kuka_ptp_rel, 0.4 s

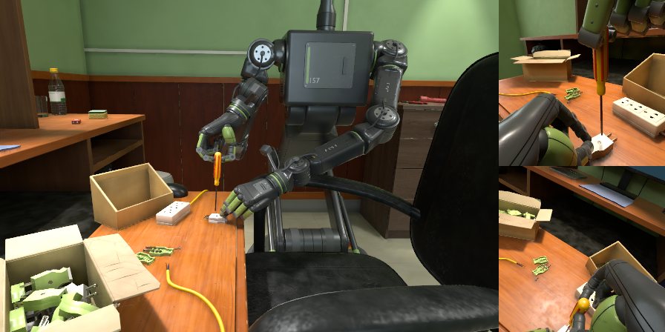R joints 2 17 -1 132 -21 -109 76, 394 -355 157, 33 1 -94, 21 -98 7, 7, tips 17 28 107, 19 55 107, 7 44 66, -10 42 59, -21 41 53. L joints 47 -16 -96 47 -14 -6 111, 405 -331 28, -14 -67 -73, -80 51 -31, 0, tips 18 -37 120, 19 -49 124, 6 -45 63, -10 -43 56, -22 -42 51. Torso joints 270. Camera 1155 -299 342, -97 4 -24, 4 100 1

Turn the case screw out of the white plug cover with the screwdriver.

R: PTP_REL {A1 -0.71, A2 -0.46, A3 -0.48, A4 -0.92, A5 -0.56, A6 1.40, A7 0.82}
R: GRIP(4.8)
